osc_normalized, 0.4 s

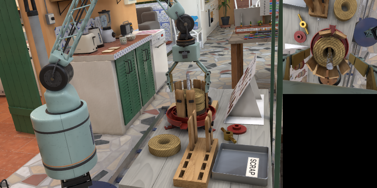R 639 -226 186, -1 0 -100, -76 65 1, 165. Base. Camera 13 -1497 690, 27 91 -33, 94 -32 -13

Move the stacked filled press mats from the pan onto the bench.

[-0.001, -0.002, -0.326, 0.000, 0.000, 0.000, -0.88, 0.000, 0.000, 0.000]
